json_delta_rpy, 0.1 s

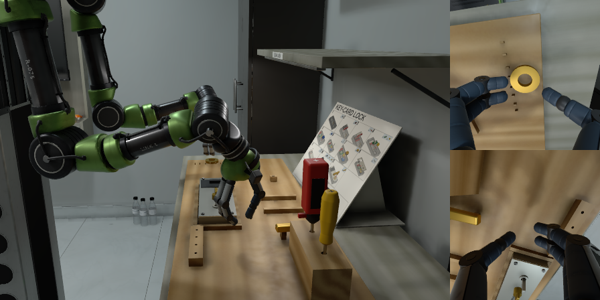R 515 -272 93, 0 0 -100, -91 -42 0, 28, tips 0 -23 145, 12 22 147, -12 22 146. L 465 374 50, 0 0 -100, 21 98 0, 46, tips 0 32 129, 12 -30 131, -12 -31 131. Base. Camera 439 -1056 465, 5 96 -27, 100 -5 0

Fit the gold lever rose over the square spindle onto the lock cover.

{"left": {"position": {"x": -0.1, "y": 0.0, "z": -6.7}}}
